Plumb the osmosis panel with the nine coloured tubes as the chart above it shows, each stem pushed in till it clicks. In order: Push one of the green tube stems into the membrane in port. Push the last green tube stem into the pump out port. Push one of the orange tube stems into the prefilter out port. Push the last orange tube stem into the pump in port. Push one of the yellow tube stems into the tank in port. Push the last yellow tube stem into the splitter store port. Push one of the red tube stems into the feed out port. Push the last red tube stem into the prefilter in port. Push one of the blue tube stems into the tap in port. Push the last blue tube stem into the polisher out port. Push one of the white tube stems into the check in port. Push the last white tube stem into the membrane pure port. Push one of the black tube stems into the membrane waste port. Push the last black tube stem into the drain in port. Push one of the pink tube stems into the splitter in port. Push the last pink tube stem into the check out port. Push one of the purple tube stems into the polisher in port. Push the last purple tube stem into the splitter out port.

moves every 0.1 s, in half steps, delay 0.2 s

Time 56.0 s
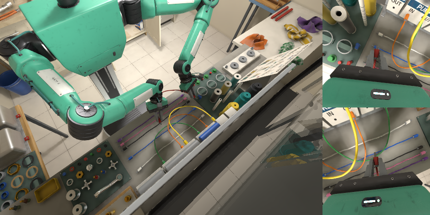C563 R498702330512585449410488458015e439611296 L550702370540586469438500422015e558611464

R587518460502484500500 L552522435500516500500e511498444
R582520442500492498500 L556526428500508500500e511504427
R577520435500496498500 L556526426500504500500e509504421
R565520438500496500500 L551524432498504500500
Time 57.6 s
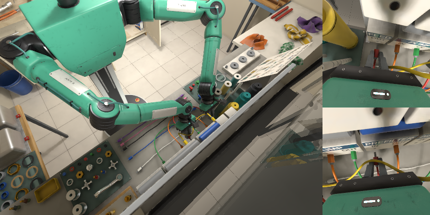C563 R538711307521586453422486439015e446625308 L577713340531586460421500439015e561611438

R507496488 L507496486
R504498493 L504496491
hold
hold
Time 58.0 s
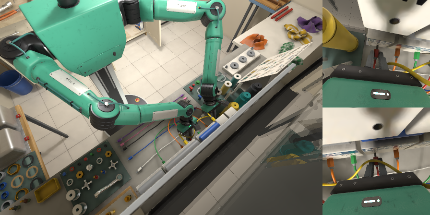C563 R539712305522586454423486438015e446626308 L579713338531586460421500439015e561611436

R504496491 L504496491
R510496483 L510496483
R515498476 L515496476
R515496476 L515496476
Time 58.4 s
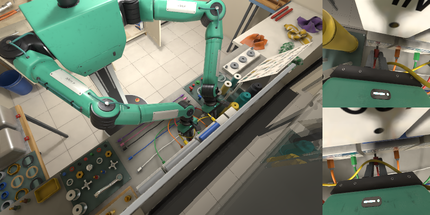C563 R540712304521586454422486438015e446626309 L579713337531587461421500439015e561611435

R515498476 L515496476
R508496483
R506498490 L504496491
R501498496 L501496496
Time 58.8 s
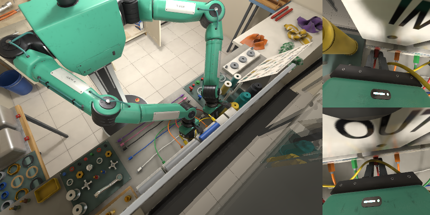C563 R541712302520587455422486439015e447627311 L581713335531587460420500439015e560611432

R499498496 L499496496
hold
hold
L499496496
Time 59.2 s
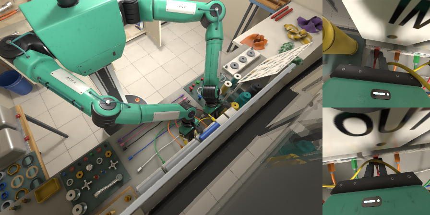C563 R541712302521586454422486439015e447627310 L581713335531586460420500439015e561611433

hold
L505496486
L511496479
L513496476
L514496480
L507496488
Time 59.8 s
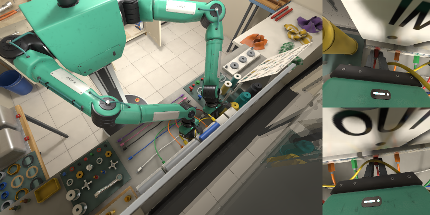C563 R541712302521586454422486438015e447627310 L581713335530587461421500439015e561611432

L501496496
L499496496
hold
hold
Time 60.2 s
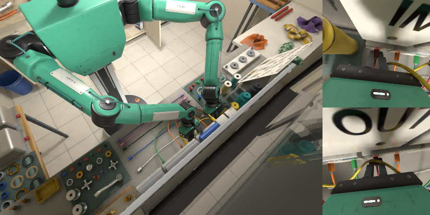C563 R541712302521586454422486438015e447627310 L581713335531587460421500439015e561611433

L497496497
L499496496
L507496486
L515496476
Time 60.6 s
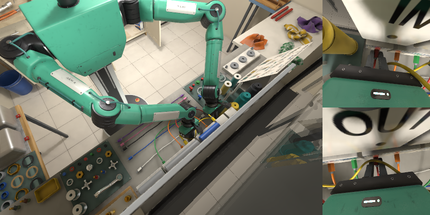C563 R541712302521586454422486438015e447627310 L581714335531586460421500439015e561611433

L516496473
L515496478
L509496487
L501496496
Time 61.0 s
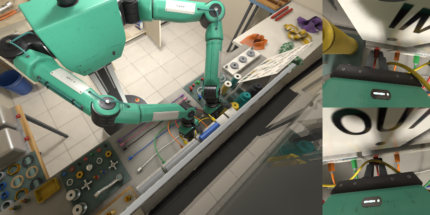C563 R541712302521586454423486438015e447627310 L581714335530587461421500439015e560611432

L499496496
hold
hold
R499496494500500498510 L499496494500498500510
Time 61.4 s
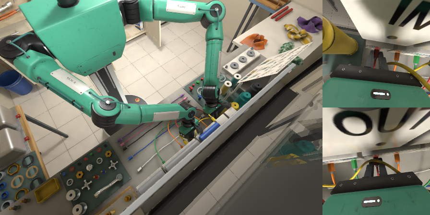C563 R541712302521586454422486438015e447627310 L581714335531587460421500439015e561612433

R500496494500500498509 L499496494500498500509
hold
R496500501
hold
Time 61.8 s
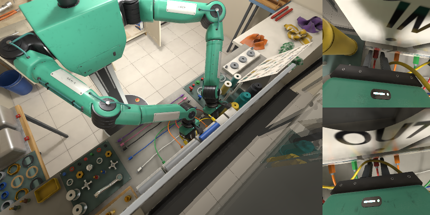C563 R542711301521586454422486439024e447626309 L581714335531586460421500439024e561612433

hold
L498496499
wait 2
R492482510 L492482508500498502508
R486462520 L484468518
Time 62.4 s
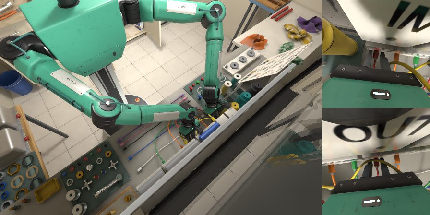C563 R542711301522586454422486438024e446626309 L581713335531586460421500439024e561612433

R483440529 L472456530e503472528
R478426536 L464454536e502470534
R471414542500504500500 L459456543502498500500e501482545
R465408542500508500500 L458462548502496500500
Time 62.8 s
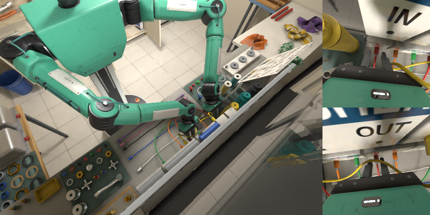C563 R540705305522586454422487438024e446621306 L579709338531586460421500439032e561609438

R454410540500512500500 L460476547500492500500
R447410534500518498500 L465484542500488500500
R441414527500524498500 L469492539500484502500
R437420522500528498500 L472498536500482502500
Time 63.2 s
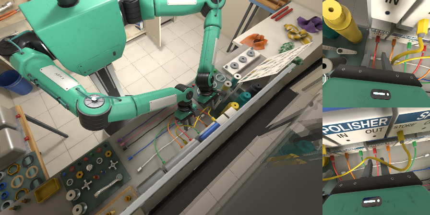C563 R533686314520586453419487442024e444608302 L571702348533586461423500436032e561606449

R435440510500532498500 L474502535500482500500
R431466497500534498500 L476504537500480500500
R431496480501536498500 L481504532500478500500
R429518464501538498500 L485506529502478500500
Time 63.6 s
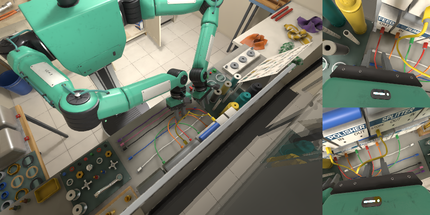C563 R521670319512585449410489459024e440597298 L565701355537586465431500427032e560607454

R427532456500538498500 L486508528502476500500e501504496
R427534456499538496500 L486508528500476500500e500502494
R428534458499538496500 L486506528500476500500e500508500
R428532460500538498500 L487506530500478500500e500508498
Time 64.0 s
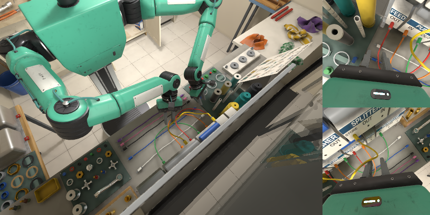C563 R506673313500585448402491484024e434598291 L562703362542587472445500417032e560609456

R430534460500538498500 L487506530500478500500e500508498
R428534458499538496500 L487506530500476500500
R430532458499536496500 L486506528500476500500
R428534460499536496500 L485508529502476500500
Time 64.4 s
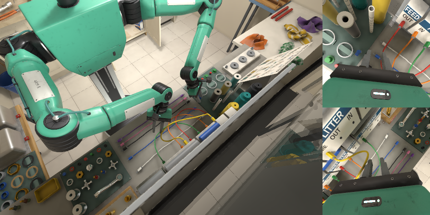C563 R491680305488585449401493512024e426603284 L560704368546587479459500409032e560610456

R428534460500538498500 L485508529502476500500
R430532460501538498500 L485508531500476500500
R431532462501538496500 L487506530500478500500
R429534462499538496500 L485506531500478500500
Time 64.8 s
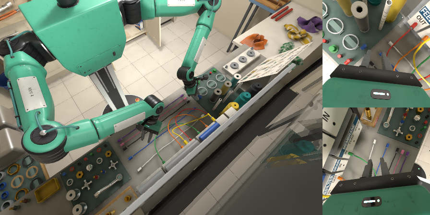C563 R476688296477585453408496539024e416608277 L558706374549587489477500403032e560612456

R429534462499538496500 L485506529500476500500
R433536463499536496500 L486510526500476500500
R442546467500532498500 L493520514500480500500
R454560474500526498500 L502532500500484500500
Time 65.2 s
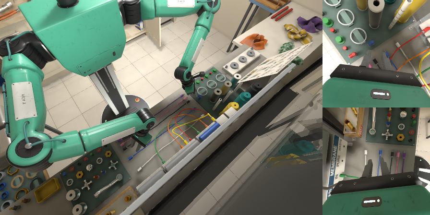C563 R462695288467586461422499563024e404613271 L555708381550587497494500400032e559614457

R473574484500520498500 L513548476500488500500
R486582493500512498500 L518558456500492500500
R496578499500506498500 L514552443500496500500e501528421
R498566500 L507540438500498498500e498524420
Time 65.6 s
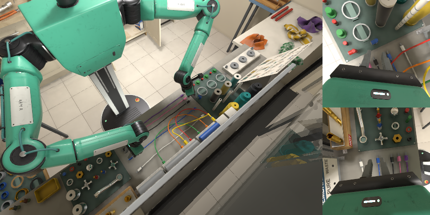C563 R453708282461587468437500577024e397620269 L556715381550587503506500400032e560618452

R498546500500502500500 L498524445
R496528501 L496512460500500500500
R497512503 L497504478
L496500493
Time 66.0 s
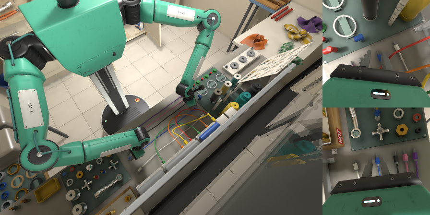C563 R452722281460586470439500580024e399629271 L558725368550586504508500400032e560624437

hold
R498498500 L498496500
hold
hold
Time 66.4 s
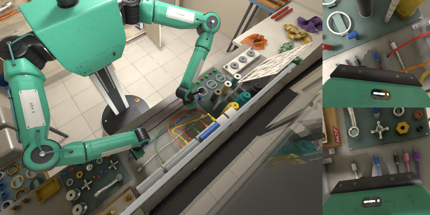C563 R452724282460587470439500580024e399630272 L558726366550587504508500400032e559625434

hold
L500496500
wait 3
L491508498500500500504
L486518495
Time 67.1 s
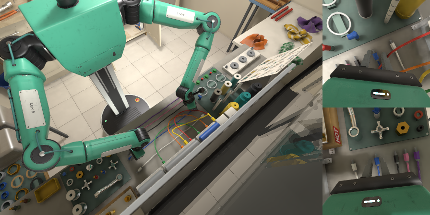C563 R452724282460587470439500580024e399630272 L558726365550587504508500400032e559624434

L488524495
L493524498
L496520501
L496514501
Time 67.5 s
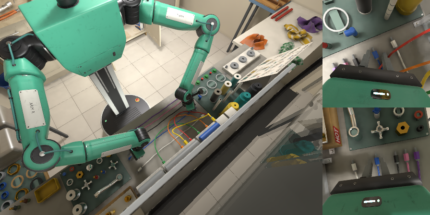C563 R452724282460587470439500580024e399630272 L557729365550587504508500400036e559627432

hold
L498502500
hold
hold
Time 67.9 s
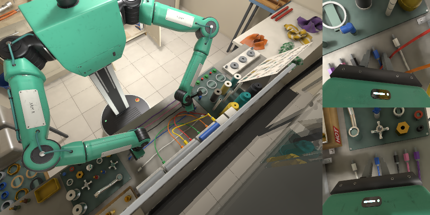C563 R452724282460587470439500580024e399630272 L556733365550587504508500400036e558629431

hold
L498498500500500498464
hold
hold
hold
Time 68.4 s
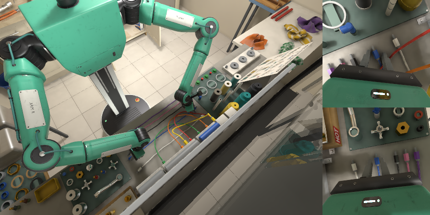C563 R452724282460587470439500580024e399630272 L556733364550587504508500400032e558629431

hold
hold
R505508505500496498500
R512518507500492498500
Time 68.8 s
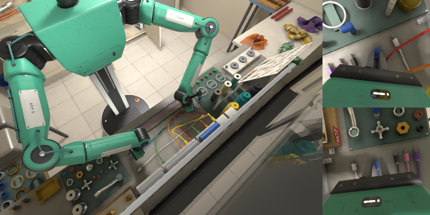C563 R452724282460587470439500580024e399630272 L556733364550586504508500400013e558629431

R512522507
R508522506500496500500
R505520505
R503514505
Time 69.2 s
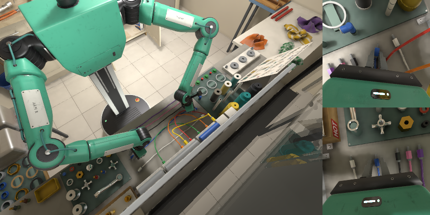C563 R455728283462587468437501577024e401632273 L556733364550586504508500400013e558629431

R500506502
hold
hold
R498498500500500500476
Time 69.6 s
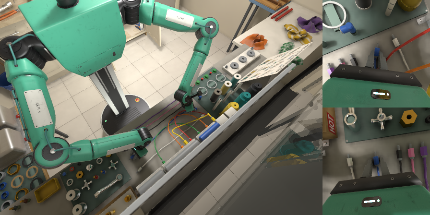C563 R455731283462587468436500577024e403634274 L556733364550586504508500400013e558629431

hold
hold
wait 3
R493482506 L494478508
R487464514 L487458514
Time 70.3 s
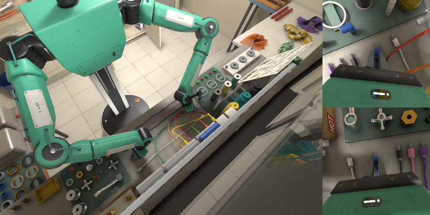C563 R455731283462587468436500577013e403634274 L556733364550586504508500400013e558629431

R480454526500498500500 L475446525500502500500
R469454539500494500500 L466444537500504500500
R457454552500488500500 L454448553500508500500
R450456562500482500500 L446452563502510500500e504476549
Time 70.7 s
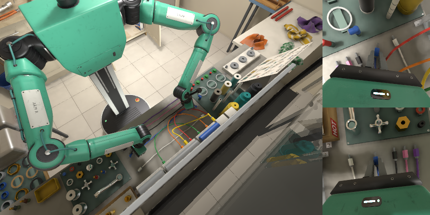C563 R454725286462587468435501576013e401631273 L554726367550586504508500400013e559625435

R454454563500478500500 L445452559502514500500e503474545
R466448554500474500500 L452450547502518501500
R479442540500470502500 L462442528502520501500
R495436530500464502500 L472436511500522500500
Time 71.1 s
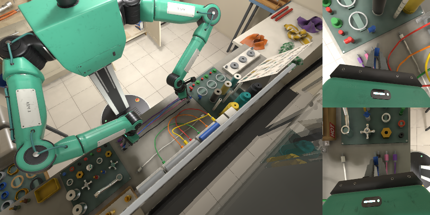C563 R445715299467587463426501567013e397626270 L544715379550587500500500400013e560620446

R513434526500462502500 L481432499500522500500
R527434526500462500500 L490432492500524502500
R550436527500464500500 L501436487500524502500
R569438528500464500500 L512440483500524500500
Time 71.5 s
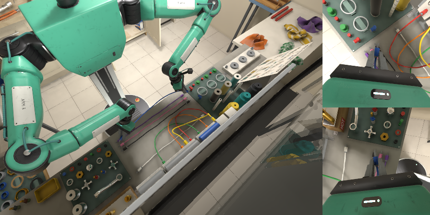C563 R444702306477587456412501547013e399618269 L538702382549587492484500401013e560614454

R582440531500462500500 L519442479500524500500
R588442531500462500500 L523442476500524500500
R588442531500462500500 L523440476500524500500
R588444529501462498500 L523442476500524500500e493468520
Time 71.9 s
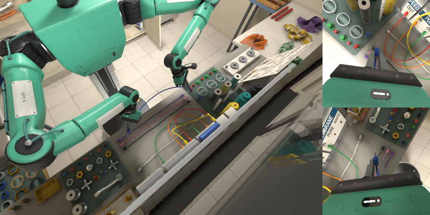C563 R458689312490587451402500521013e409608273 L540689379546587484467500406013e559608462

R591452525501462498500 L524450471500522500500e495474514
R596462519500464498500 L529464466500522500500e497484505
R601480510500466500500 L537482458500522500500e500492494
R608492502500466500500 L542494452500522500500
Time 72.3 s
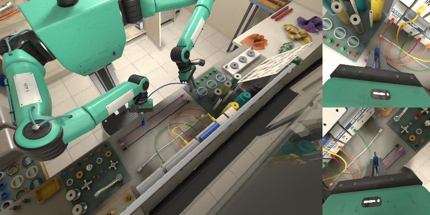C563 R478678318504587451400500493013e419600279 L546678373542588477451500413013e557602467

R609502497500466498500 L543506450500520500500
R609504497501468498500 L543508448500520502500
R608504495501468498500 L545506448500520500500
R606506494500468498500 L545506448500520500500
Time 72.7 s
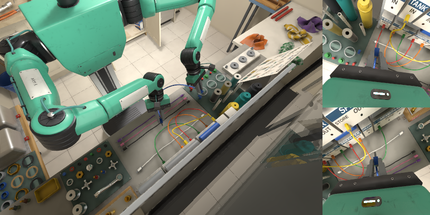C563 R501675319515587453405500468013e428598286 L555677363538588471438501422013e558601465

R598508490500470498500 L543508448500518500500
R587510484500474498500 L541510449500516500500e508494457
R565516473501480498500 L536516454500512500500e507496453
R545522466501488498500 L532518457498508500500
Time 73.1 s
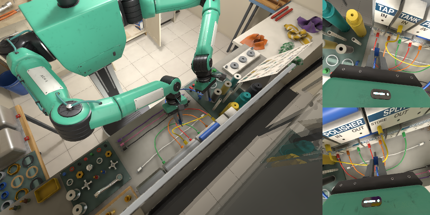C563 R524677317526587458415500447013e436601293 L565679352532588466427501432013e559600458

R529520468500492498500 L524518465
R516514475 L517512477500502498500
R507506488500498500500 L508504490
hold
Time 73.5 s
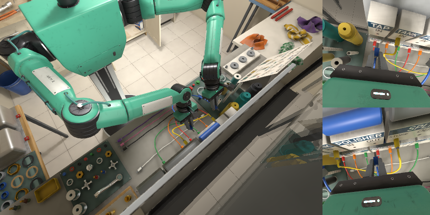C563 R536681311531587461421500438013e439606296 L573683343529588464423500437013e561601450

R496498501
hold
hold
hold
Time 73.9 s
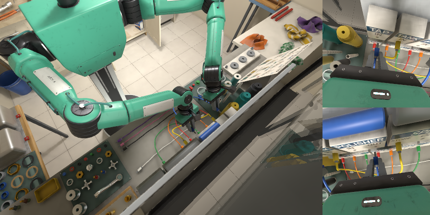C563 R537682309531587462422500438013e439607296 L574684341530588464422500437013e561601448

hold
L496498501
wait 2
R498494492 L505496497500502502500
R500494484500500498500 L515492494500504502500
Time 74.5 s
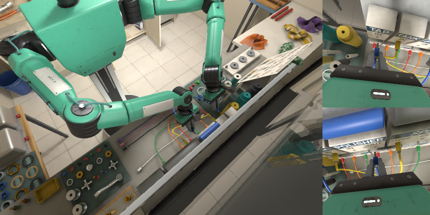C563 R537682309531587462422500438013e439607296 L574684341530588464422500437013e561601448

R502494483 L515492492
R503496489 L508496490
R506496490 L505498488
R507498488 L505496488
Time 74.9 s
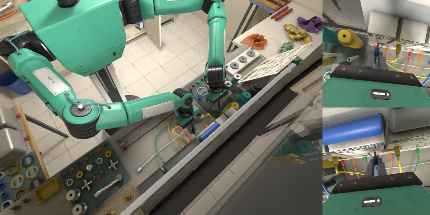C563 R538681306532587461422501438013e438606295 L577684340529589463421500438013e561601448

R504498491 L504496493
hold
hold
hold
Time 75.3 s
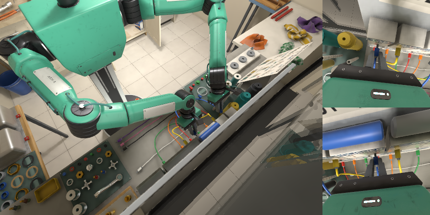C563 R539681305531587462422501438013e439607296 L578684338529589464421500438013e561601445

R504498491 L502498491
R510498483 L508498483
R515498478 L513498476
R515496476 L515498476
R515498478 L513498478
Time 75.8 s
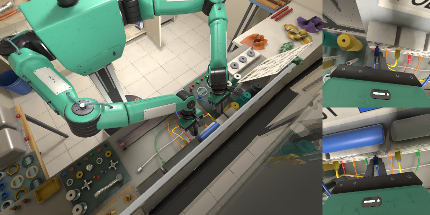C563 R540681303531587462422501438013e439608296 L579684337529589464422500438013e561601444

hold
R506498490 L502498491
R501498496 L499498496
R499498496 L497498497
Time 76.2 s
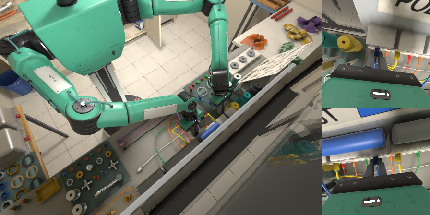C563 R541681303530588462422500438013e440609297 L580684336528589465422500438013e561601441

hold
hold
hold
R500498494498500499511 L499498494498500499511
hold
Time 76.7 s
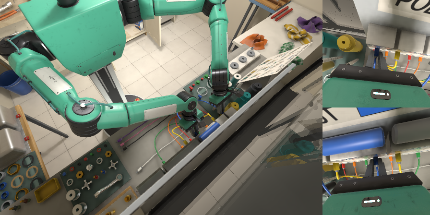C563 R541681303531587462422501438013e439608297 L580684336528589464421500438013e561601443

R499498496
hold
hold
hold
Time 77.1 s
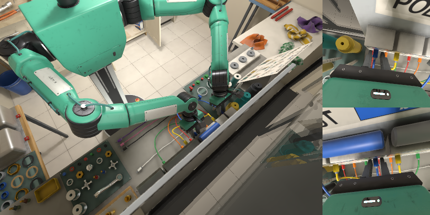C563 R542681301531587461422500438024e439607297 L580684335529588463421500438024e561601442

hold
hold
R490482509 L490480509502500500511
R482466519 L482458519e498480517
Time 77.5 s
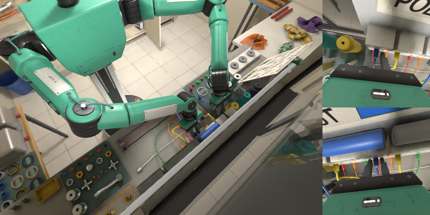C563 R542681302531587461422500438024e439607297 L580684335529588463421500438024e561601443

R471456532 L474436529e496472534
R463456540 L468424537e494474543
R456460540500504500500 L464426544e492478551
R450470531500508500500 L459444550500496500500
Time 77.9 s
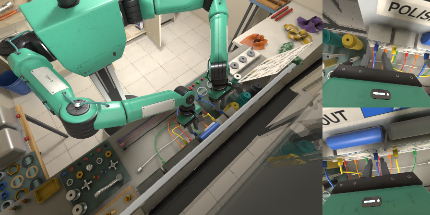C563 R538675307532586461422500438024e438603295 L577674340529589464421500438035e561598448

R444486516500516502500 L451484558500492500500
R440500501500524502500 L444518566500488500500
R436510491500530500500 L441544570500484500500
R433512486500532500500 L440554573500482500500
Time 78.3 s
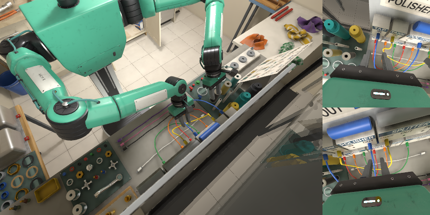C563 R527670312528587458417500445024e435598292 L568667351531588464424500435035e559595460

R432514484502534500500 L439556575500482498500e491526539
R433514486502534500500 L439558575500484498500e490522535
R432514484500534500500 L444556572500484500500
R434516482499534502500 L450554564502482500500
